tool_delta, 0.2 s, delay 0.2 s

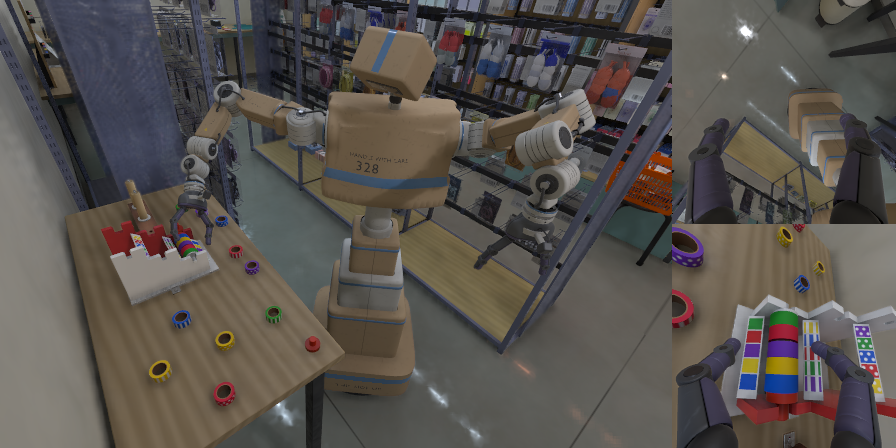R -416 681 805, 7 62 -78, -65 -57 -51, 84, tips 0 -60 145, 0 41 147. L 436 537 572, 0 100 0, -100 0 8, 126, tips 0 75 146, 0 -74 147. Base. Camera 772, 3 60 80, 100 -5 0

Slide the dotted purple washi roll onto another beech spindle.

R528496479502499472481t500519501i500501500 L500499500500500500500 B500500500
